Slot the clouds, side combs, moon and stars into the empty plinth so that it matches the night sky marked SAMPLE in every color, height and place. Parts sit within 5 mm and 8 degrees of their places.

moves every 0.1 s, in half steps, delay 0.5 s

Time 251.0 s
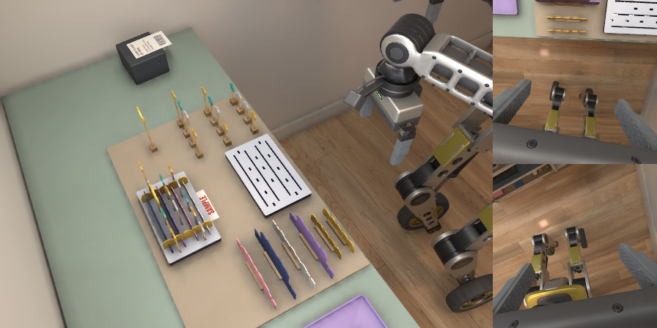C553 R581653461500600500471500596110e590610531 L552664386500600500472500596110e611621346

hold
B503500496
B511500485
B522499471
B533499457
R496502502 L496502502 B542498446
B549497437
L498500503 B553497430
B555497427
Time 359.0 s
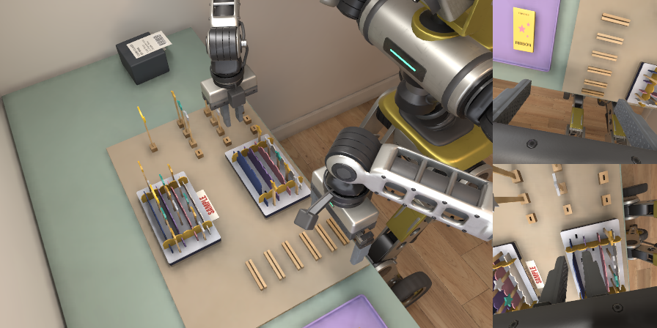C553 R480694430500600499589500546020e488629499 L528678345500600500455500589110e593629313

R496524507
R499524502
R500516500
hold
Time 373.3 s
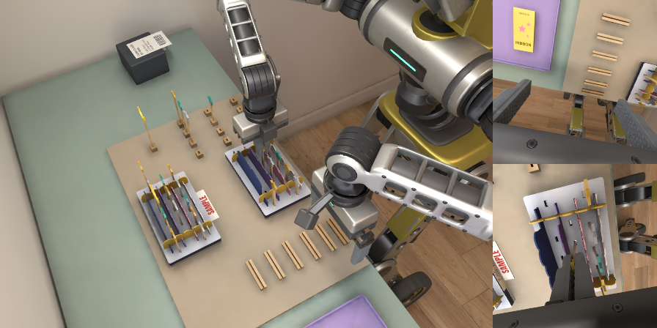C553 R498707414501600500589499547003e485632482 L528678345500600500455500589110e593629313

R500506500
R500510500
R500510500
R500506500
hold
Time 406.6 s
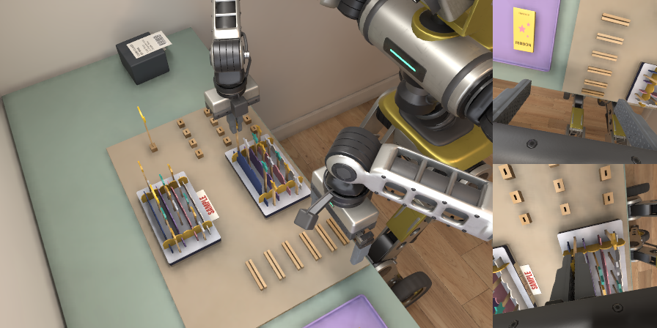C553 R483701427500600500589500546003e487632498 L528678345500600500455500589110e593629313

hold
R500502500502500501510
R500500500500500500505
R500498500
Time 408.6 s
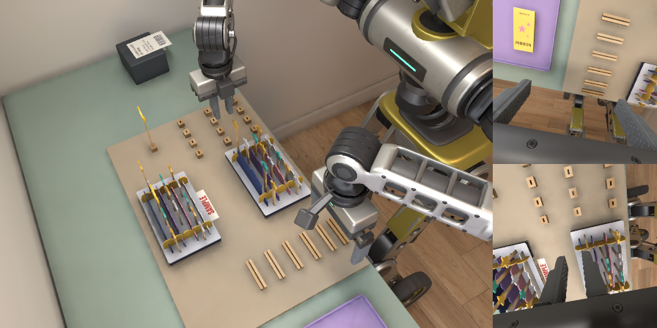C553 R474688428500600500589500546020e489627499 L528678345500600500455500589110e593629313

R401490517
R408498514
R426518512
R448534507
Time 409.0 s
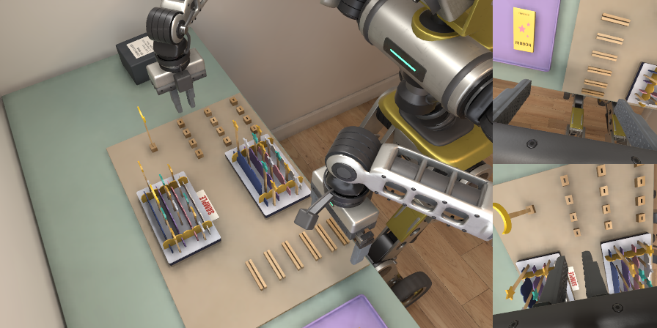C553 R453685432501600500589499546020e487629496 L528678345500600500455500589110e593629313

R472534503
R490526501
hold
R500504500
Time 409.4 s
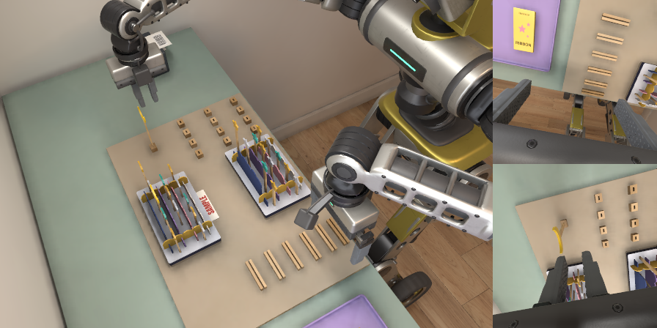C553 R432684435501600500589499546020e485632486 L528678345500600500455500589110e593629313

hold
hold
R500516500
R500532500
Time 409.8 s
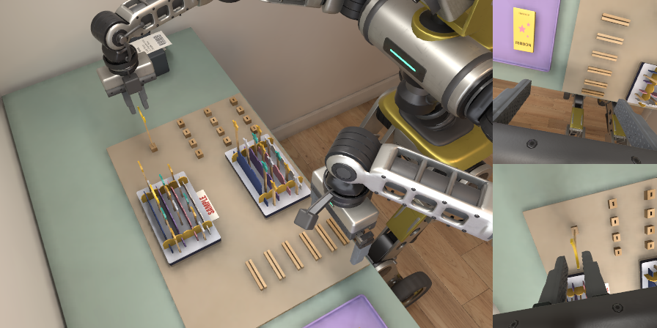C553 R427690436500600500589500546020e484637481 L528678345500600500455500589110e593629313

R501548503
R499552502e498516503
R499546502
R500530500
R502516501
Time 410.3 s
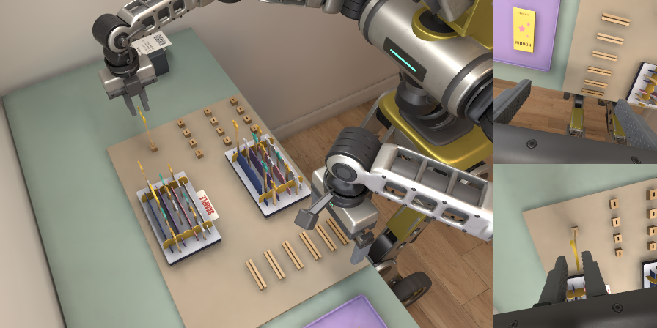C553 R427692436500600500589500546020e483637481 L528678345500600500455500589110e593629313

R500508500
hold
hold
hold
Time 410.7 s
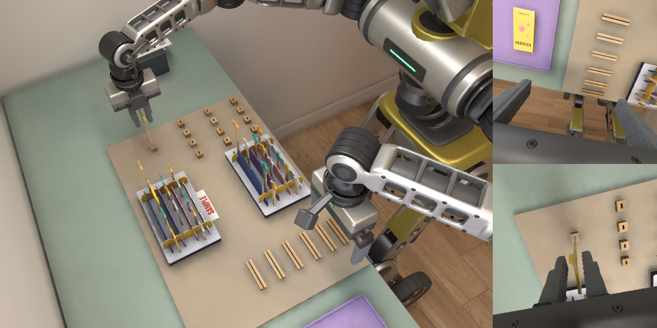C553 R427702436500600500589500546020e483641482 L528678345500600500455500589110e593629313

R500498500500500500480
hold
R500500500
hold
R500492500
R500478500
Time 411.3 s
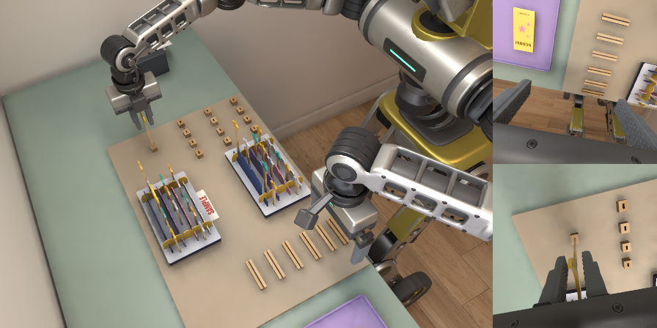C553 R427704436500600500589500546020e483642482 L528678345500600500455500589110e593629313

R509464497
R523456491
R545454479
R569456466
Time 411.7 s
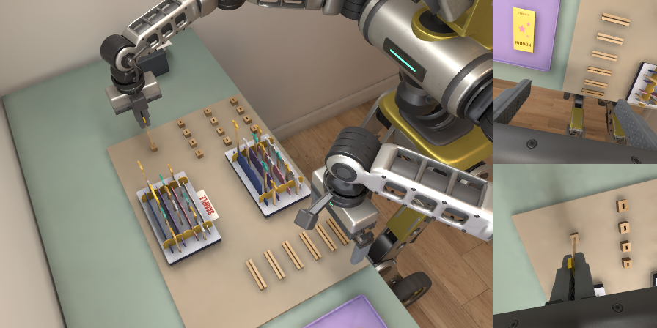C553 R427704436500600500589500546003e483642482 L528678345500600500455500589110e593629313

R585458460
R591458459
R594462458
R595468456e510468499
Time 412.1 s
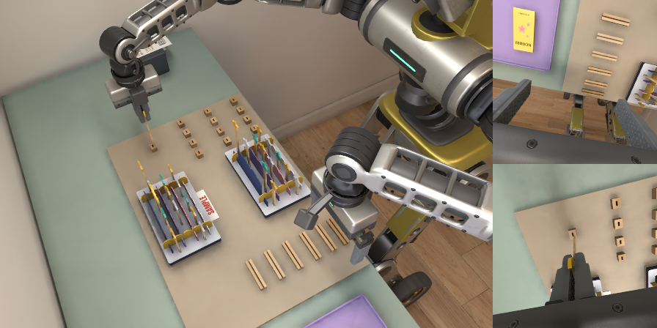C553 R429697435500600500589500546003e483638483 L528678345500600500455500589110e593629313

R596474455e510468492
R597478453
R597480453
R597482453
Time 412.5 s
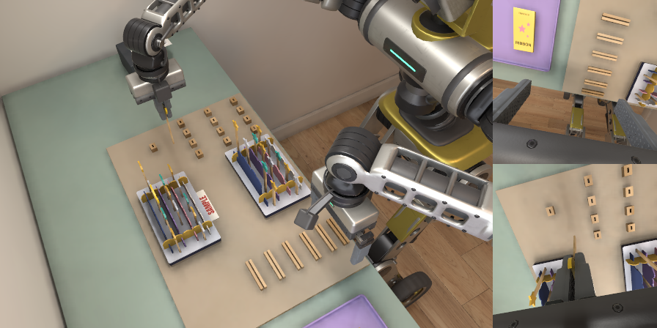C553 R446688428499600500589501546003e485631488 L528678345500600500455500589110e593629313

R596486455
R592492457
R572514466e507486467
R547546478
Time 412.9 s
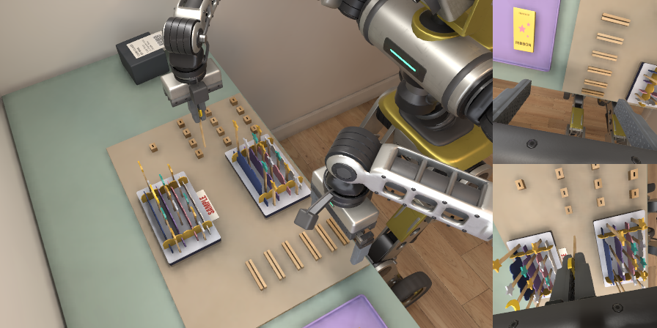C553 R467681418499600501589500546003e487625487 L528678345500600500455500589110e593629313

R524568489
R508574495
R501562498
R500544500
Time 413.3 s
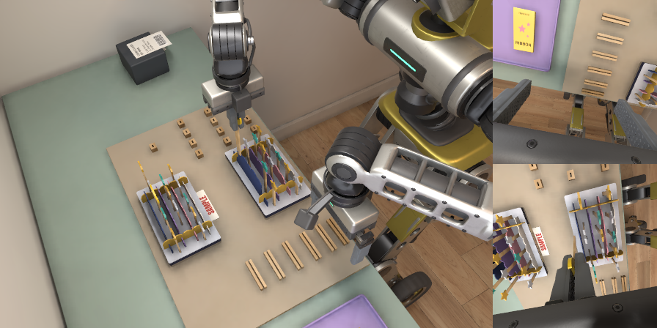C553 R487679408499600501589500546003e489621480 L528678345500600500455500589110e593629313

R500524500
hold
hold
hold
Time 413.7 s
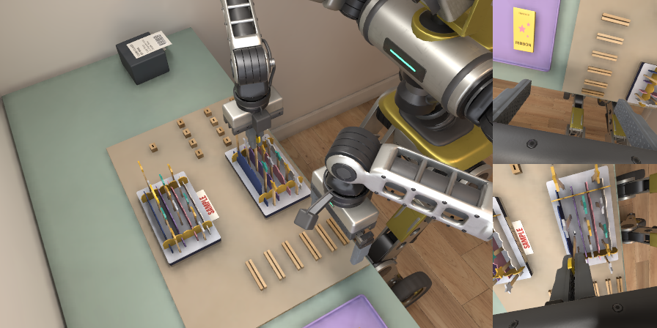C553 R494691405500600501589500546003e488624476 L528678345500600500455500589110e593629313

R500504500
R501508498
R501508498
R498506499
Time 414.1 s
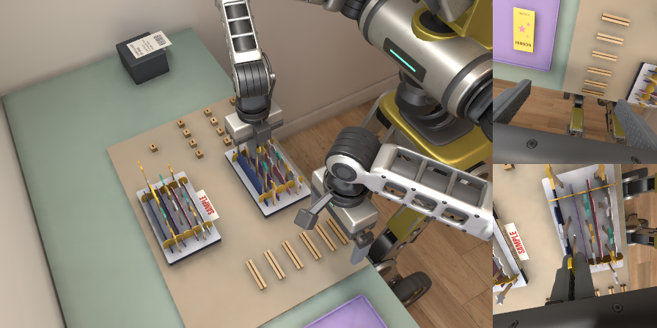C553 R494697405500600500589500546003e487627475 L528678345500600500455500589110e593629313

R494504498
R492504497
R502504501
R511502505
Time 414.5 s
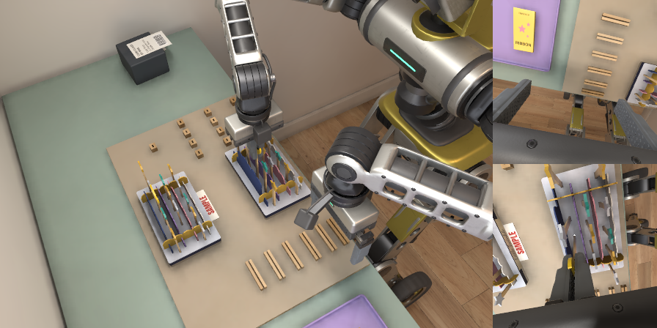C553 R494698405500600500589500546003e487627475 L528678345500600500455500589110e593629313

R507502504
R498502499
hold
hold
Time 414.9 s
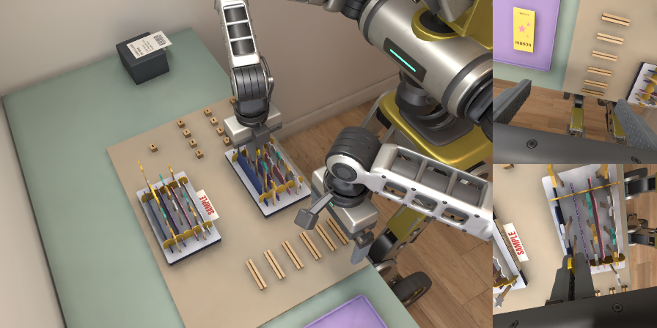C553 R494699405501600501589499546003e486628474 L528678345500600500455500589110e593629313

R500500500
hold
hold
R500506500
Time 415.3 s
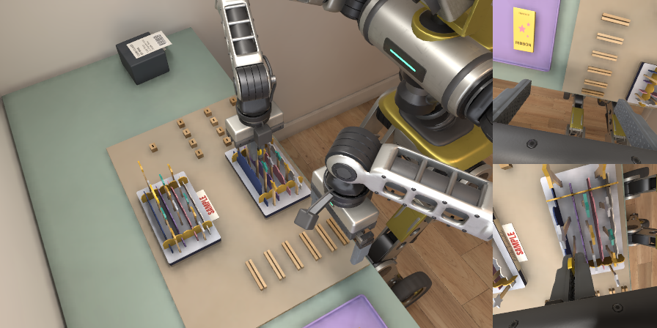C553 R494699405500600500589500546003e486628475 L528678345500600500455500589110e593629313

R499510502
R499510502
R500506500
hold
R500500500500500500510
R500500500500500500505
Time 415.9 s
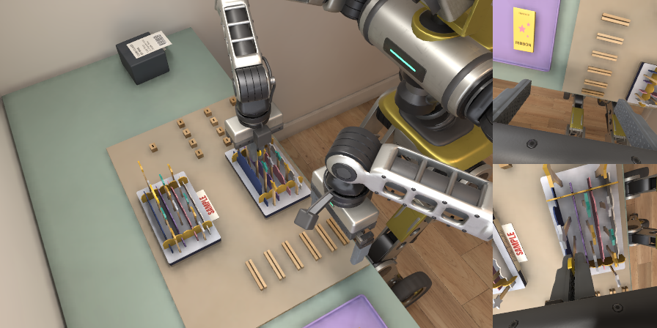C553 R494700405500600500589500546003e486628475 L528678345500600500455500589110e593629313

hold
R500490500
R500478500
R500468500
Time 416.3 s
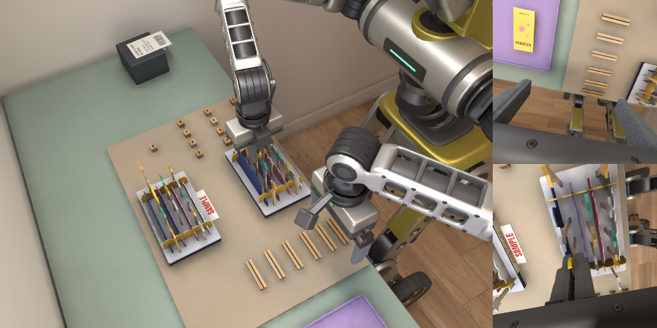C553 R494701405500600500589500546004e486629474 L528678345500600500455500589110e593629313

R500466500e506482502
R500466500e508478503
R500464500
R499460502
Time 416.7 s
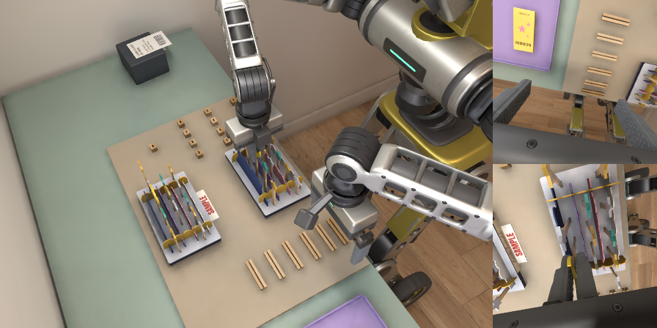C553 R494700405500600500589500546006e486628475 L528678345500600500455500589110e593629313

R495456508500500500514
R483452534
R471448560
R462460580
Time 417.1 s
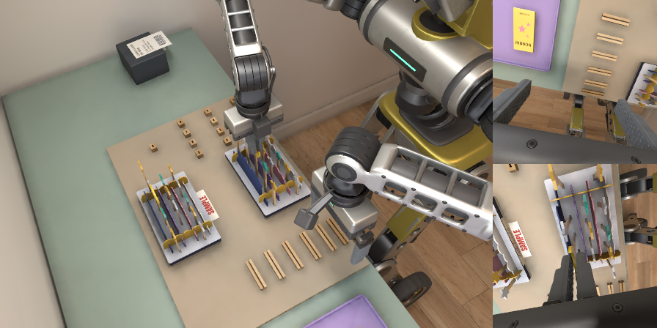C553 R494692405500600500589500546006e487625476 L528678345500600500455500589110e593629313

R458476592
R454486597e514510592
R454488597
R457488596
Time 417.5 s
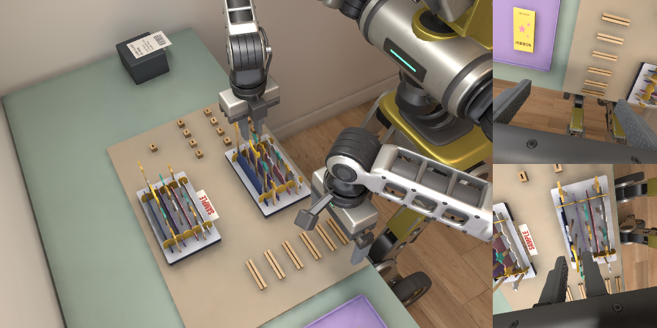C553 R492682410500600500589500546020e489621480 L528678345500600500455500589110e593629313

R454490597501500498540
R454488597500500500540
R454488597502500501540
R456488593502500501540e529520554
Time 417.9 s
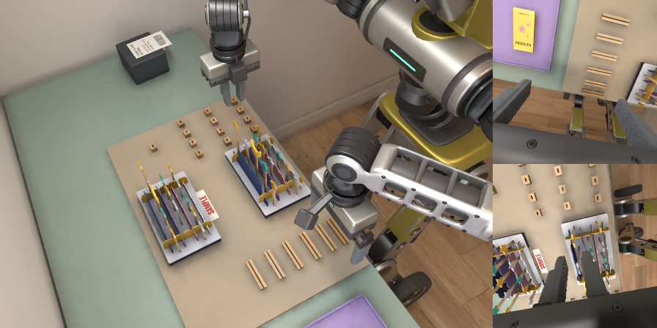C553 R482677430500600500589500546020e491622499 L528678345500600500455500589110e593629313

R458490587500500500539e529518547
R465492573
R473498556
R484508532
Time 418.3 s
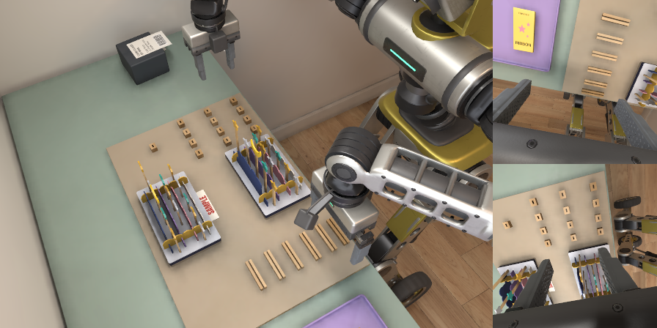C553 R473674451500600499589500546071e496628517 L528678345500600500455500589110e593629313

R493518515
R497524505
R499524502
R500514500
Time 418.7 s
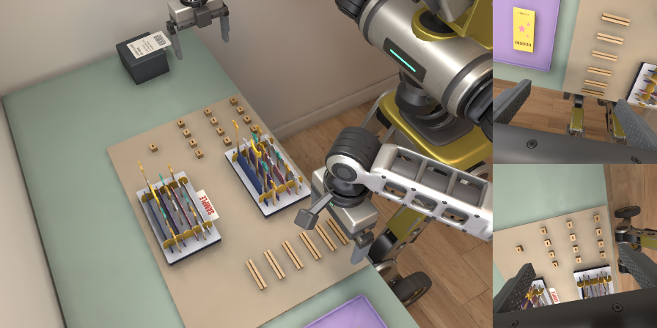C553 R464673468500600499589500546110e502633528 L528678345500600500455500589110e593629313

hold
hold
hold
hold
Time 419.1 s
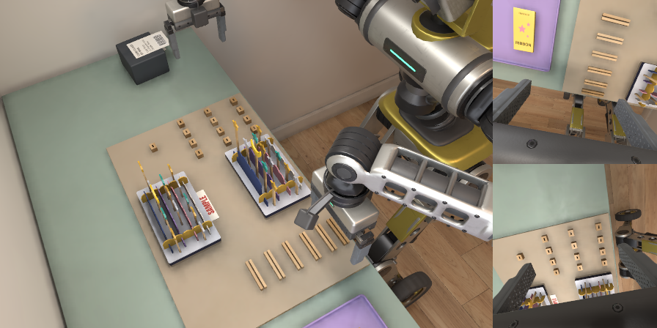C553 R463677471500600500589500546110e503636530 L528678345500600500455500589110e593629313

hold
hold
hold
hold
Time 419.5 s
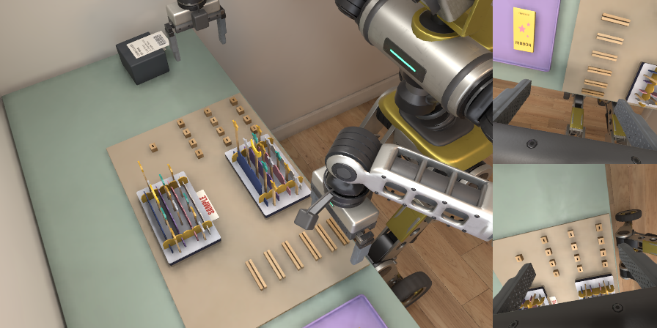C553 R463678471500600500589500546110e503636530 L528678345500600500455500589110e593629313

hold
hold
hold
hold
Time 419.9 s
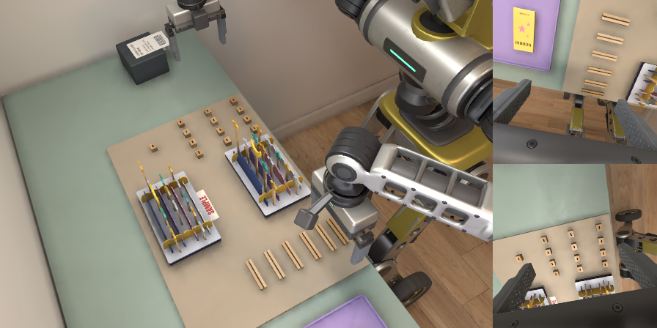C553 R463678471500600500589500546110e503636530 L528678345500600500455500589110e593629313

done
